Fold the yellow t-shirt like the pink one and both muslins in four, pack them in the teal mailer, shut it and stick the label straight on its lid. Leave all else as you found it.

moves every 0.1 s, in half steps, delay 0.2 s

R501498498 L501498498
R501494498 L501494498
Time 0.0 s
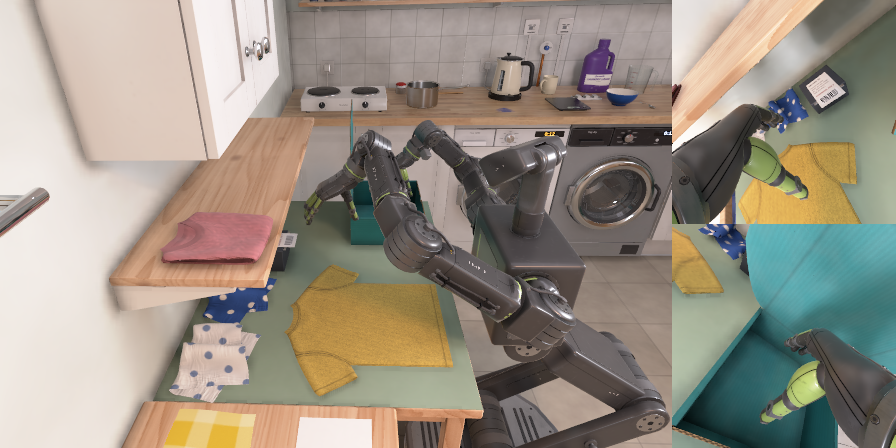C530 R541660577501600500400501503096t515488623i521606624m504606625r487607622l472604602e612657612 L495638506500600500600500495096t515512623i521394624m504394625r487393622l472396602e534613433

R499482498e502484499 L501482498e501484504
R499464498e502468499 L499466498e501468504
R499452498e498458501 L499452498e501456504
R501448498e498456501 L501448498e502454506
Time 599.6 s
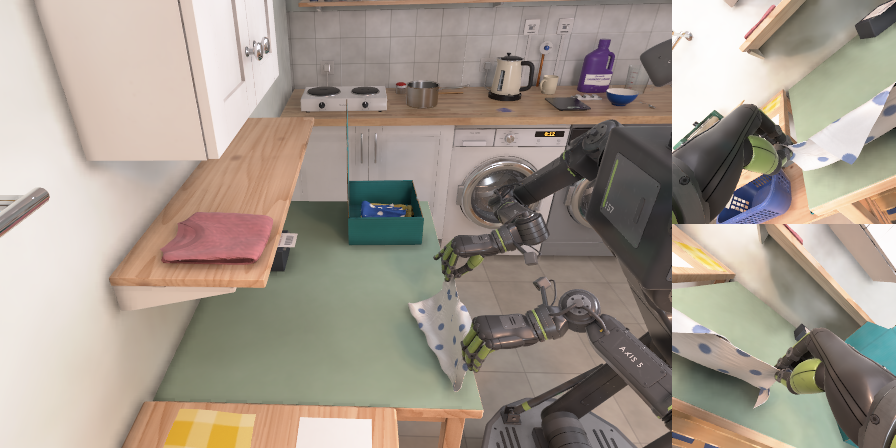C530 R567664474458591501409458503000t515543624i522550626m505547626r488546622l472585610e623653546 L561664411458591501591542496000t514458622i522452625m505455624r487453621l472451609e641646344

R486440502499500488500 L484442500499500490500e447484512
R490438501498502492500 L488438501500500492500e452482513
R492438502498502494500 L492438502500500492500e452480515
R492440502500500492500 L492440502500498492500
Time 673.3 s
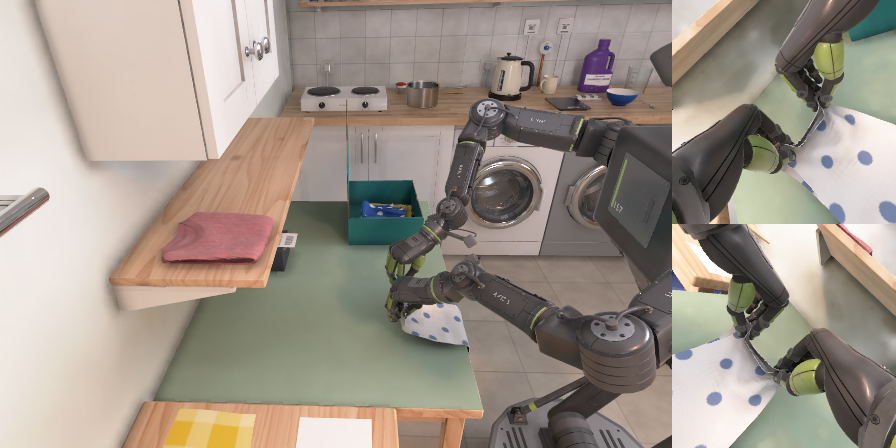C530 R536672474476596488414473456000t515540624i521551626m504548626r488547622l473549609e600589547 L532671453478596514581526448000t516464625i522451625m505455625r487453622l472451609e597615365

R471486502 L471486502499500498500
R471488502 L471488500
R471486502e493496483 L471488500
R471486502502500499500e493496481 L471486502498500501500
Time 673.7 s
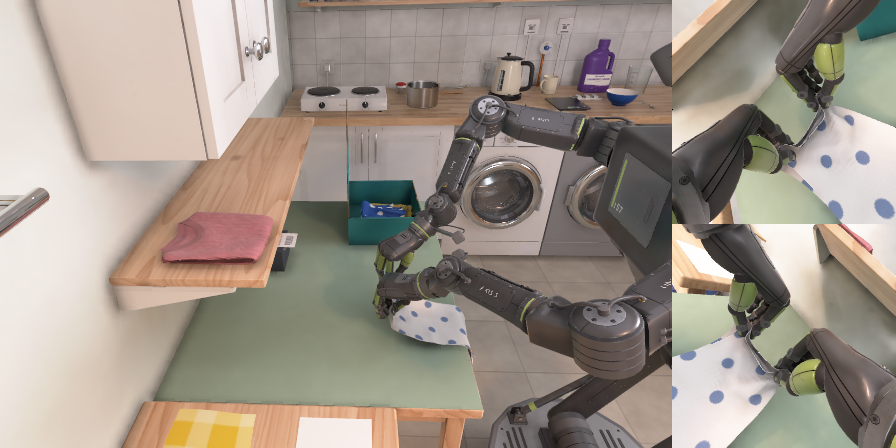C530 R530670474478597488414475455000t515540624i521551626m504548626r488547622l473549609e598586544 L525669453479597514582525448000t516464625i522451625m505455625r487453622l472451609e594612369

R474486503e492490477 L473488501
R486490502500500500500e496490485 L484490500
Re498496492
R502500501
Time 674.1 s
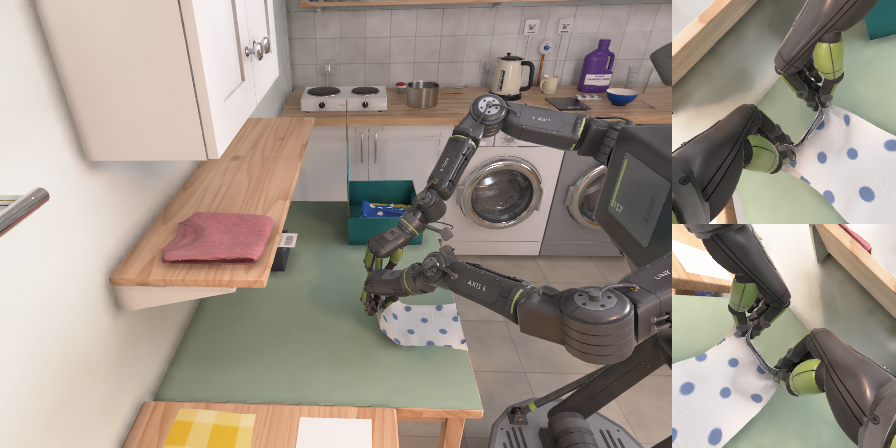C530 R523667475478597489414475455000t515540624i521551626m504548626r488547622l473549609e597584540 L519667453479597513582524448000t516464625i522451625m505455625r487453622l472451609e592609373

hold
hold
hold
R515494500 L515494500501498502500
R529488500499500502500 L529490498503498503500
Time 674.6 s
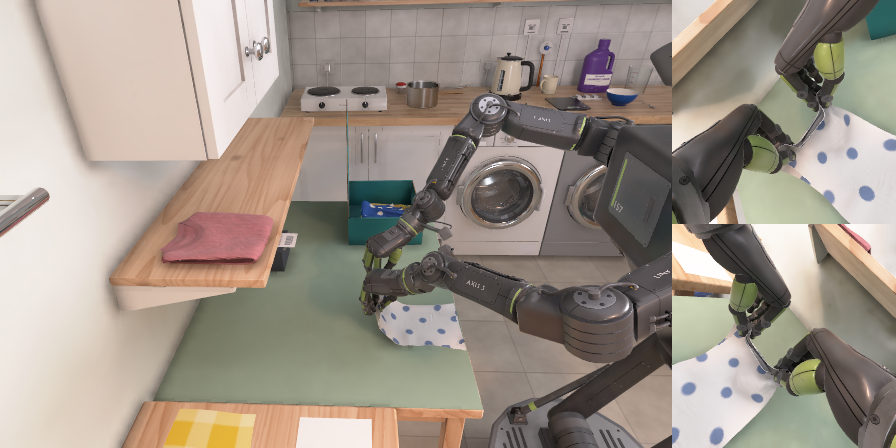C530 R523668474478597489414475455000t515540624i521551626m504548626r488547622l473549609e596584539 L518667453479597513582525448000t516464625i522451625m505455625r487453622l472451609e592609373

R535484501497500505500 L535486499503500505500
R535486501498500507500 L535484499503500505500
R532488502498500507500 L533488499503500505500
R531490500497498505500 L533490499503500505500
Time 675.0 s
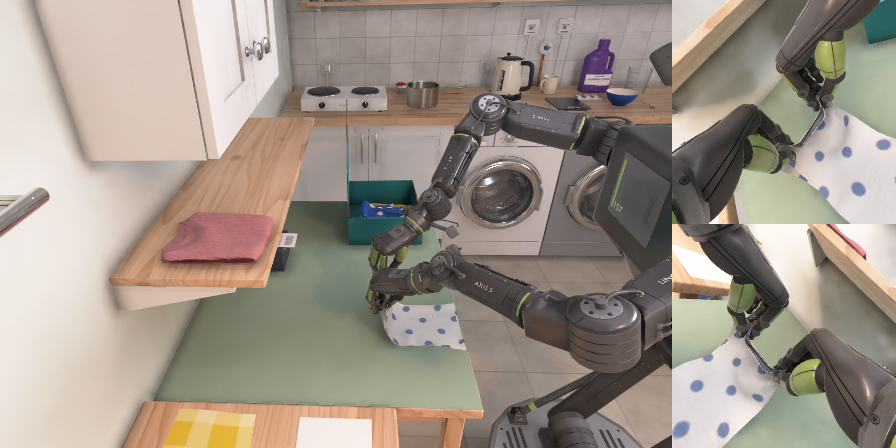C530 R527666474476596488414473456000t515540624i521551626m504548626r488547622l473549609e598584544 L523665453477596515582527449000t516464625i522451625m505455625r487453622l472451609e594610369

R533494499497498505500 L532494497503500505500
R535500499497500505500 L534498497503500505500e512508482
R535502499497500505500 L534502497503500505500
R535502501496500507500 L537502498503500505500
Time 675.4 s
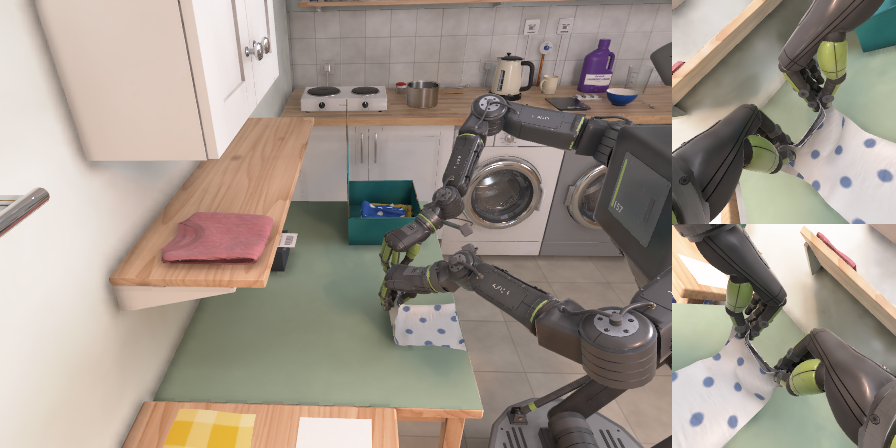C530 R534664474472595485416468456000t515540624i521551626m504548626r488547622l473549609e601588550 L529663453473595517580532450000t516464625i522451625m505455625r487453622l472451609e597613365

R534502501496500507500 L535502499503502505500
R533502499498500507500 L535502499503502505500
R533502499497500505500 L534502497503500505500
R533504499497500505500 L534504497503500505500
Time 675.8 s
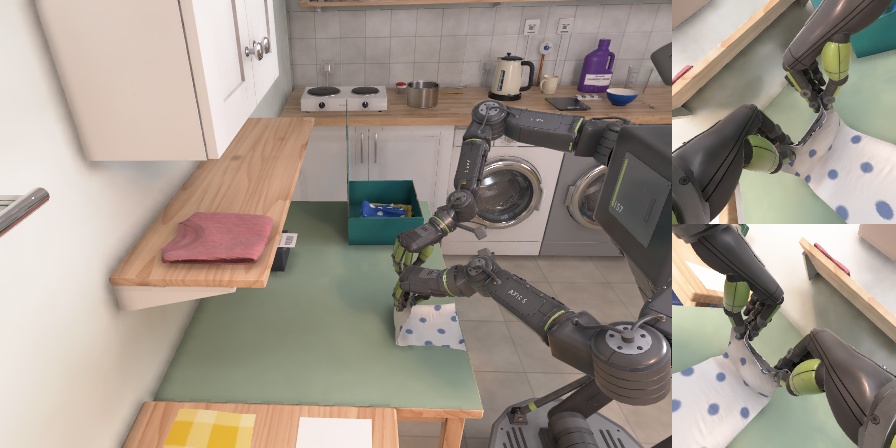C530 R541665474468593483418463457000t515540624i521551626m504548626r488547622l473549609e604593556 L537664453469593520579537451000t516464625i522451625m505455625r487453622l472451609e600617361

R533510499498500507500 L532508497504500507500
R531514500496500507500e509526510 L531512498504500507500
R531516500496500507500e509524510 L531514500503500505500
R531516500498500507500e511530509 L531514500503500505500
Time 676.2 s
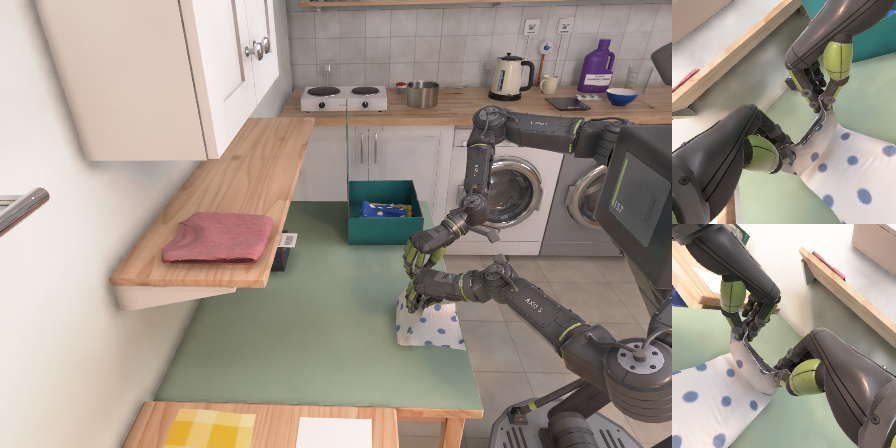C530 R548666474463591481419459458000t515540624i521551626m504548626r488547622l473549609e607599560 L543665452465591522577542452000t516464625i522451625m505455625r487453622l472451609e604622357

R531514500498500507500 L531514498504500507500
R531516500498500507500 L531516498504500507500
R529516500496500507500 L531516498503500505500
R527518501496500507500 L529518498503500505500
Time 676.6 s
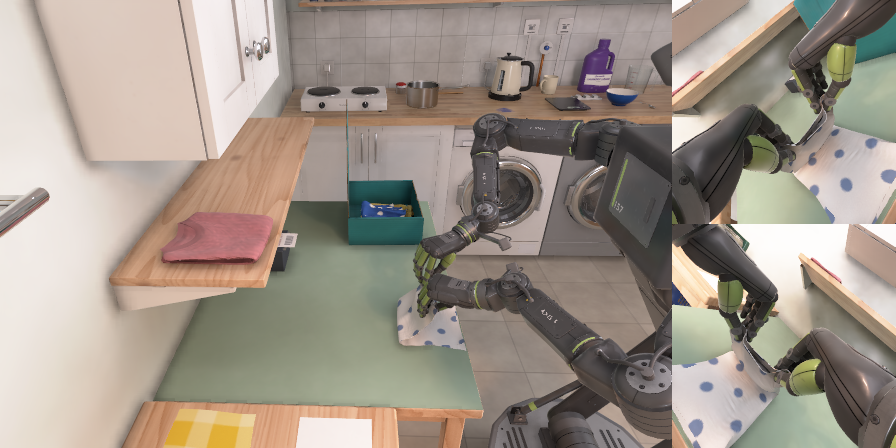C530 R554669474459589479422453459000t515540624i521551626m504548626r488547622l473549609e609605562 L549669452461589525575546453000t516464625i522451625m505455624r487453622l472451609e609627355

R527520499496500507500 L527520499504500507500e521524494
R525522500498500507500 L526520497504502507500e521522494
R525524500498500507500 L526522497504502507500e524524496
R525524500496500507500 L525522500506500507500e526526497
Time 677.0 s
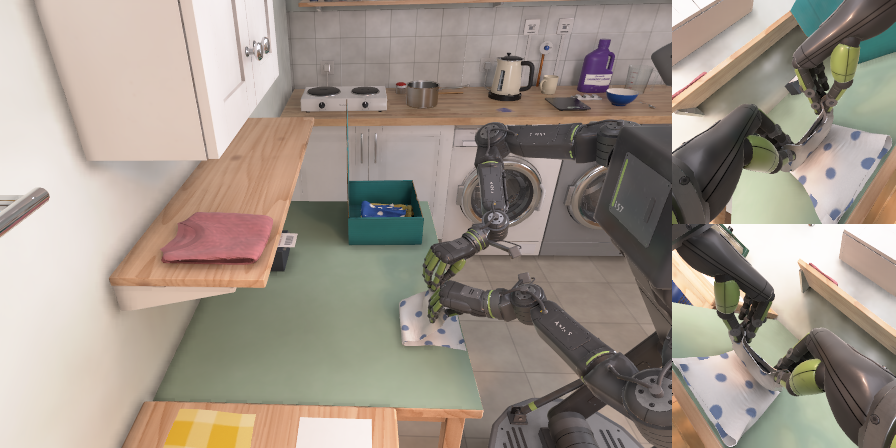C530 R560673473454585476424448460000t515540624i521551626m504548626r488547622l473549609e613612564 L555673452456586527573551455000t516464625i522451625m505455624r487453622l472451609e614633354

R525522500496500507500 L525522500506500507500e527526499
R523520500496500507500 L524520498504500507500e524524498
R515514500 L516514498
R506504500 L506504500
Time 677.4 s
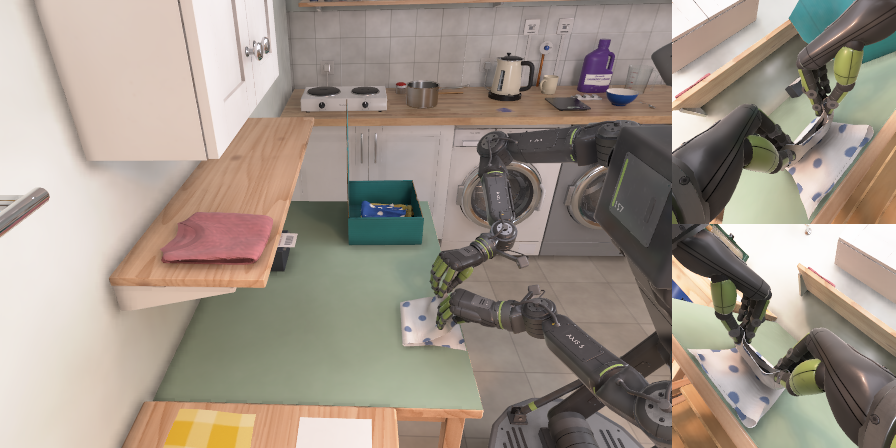C530 R564678473450582474427443462000t515540624i521551626m504548626r488547622l473549609e615619564 L560678452452582531570557456000t516464625i522451625m505455624r487453622l472451609e619638353

hold
hold
hold
R508502500501500498500 L508502500499500498500
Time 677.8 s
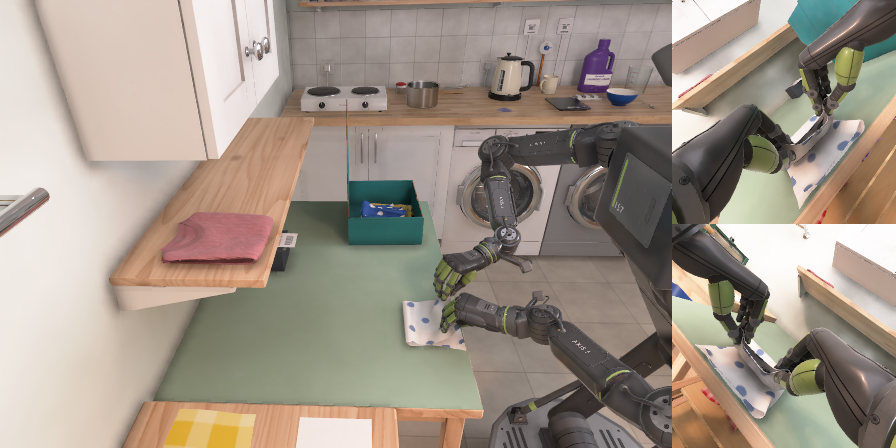C530 R566680473448581473428441463000t515540624i521551626m504548626r488547622l473549609e616621564 L562680452451581531569558457000t516464625i522451625m505455624r487453622l472451609e621640353

R515506500503500495500 L513506501497500497500
R516508500504500493500 L515508500497500495500
R516510500504500493500 L515508500496500493500
R512510499506500492500e490492492 L513508501494500491500
